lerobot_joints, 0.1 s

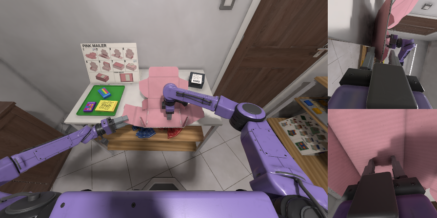R joints 81 18 88 77 -67 -100 0, 542 -35 15, 0 0 -100, 100 1 0, 49. L joints 28 82 116 110 24 -42 -37, 467 221 62, 48 -87 -12, 0 -13 99, 42. Torso joints 701. Base. Head 0 52. Camera 123 0 610, 62 0 -79, 0 -100 0
{"right_j1.pos": 80.6, "right_j2.pos": 17.8, "right_j3.pos": 87.5, "right_j4.pos": 77.0, "right_j5.pos": -67.1, "right_j6.pos": -99.6, "right_j7.pos": 0.2, "right_grip.pos": 52, "left_j1.pos": 27.8, "left_j2.pos": 81.9, "left_j3.pos": 116.2, "left_j4.pos": 110.2, "left_j5.pos": 23.9, "left_j6.pos": -41.6, "left_j7.pos": -37.2, "left_grip.pos": 45, "t1.pos": 700.8, "forward.pos": 0.0, "left.pos": 0.0, "turn_left.pos": 0.0, "pan.pos": -0.1, "tilt.pos": 52.1}

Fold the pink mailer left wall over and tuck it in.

{"right_j1.pos": 80.0, "right_j2.pos": 17.8, "right_j3.pos": 87.3, "right_j4.pos": 76.9, "right_j5.pos": -68.0, "right_j6.pos": -98.8, "right_j7.pos": -0.1, "right_grip.pos": 53, "left_j1.pos": 49.0, "left_j2.pos": 75.8, "left_j3.pos": 111.8, "left_j4.pos": 105.6, "left_j5.pos": -9.8, "left_j6.pos": -53.2, "left_j7.pos": 6.4, "left_grip.pos": 49, "t1.pos": 700.3, "forward.pos": 0.0, "left.pos": 0.0, "turn_left.pos": 0.0, "pan.pos": -0.1, "tilt.pos": 52.1}
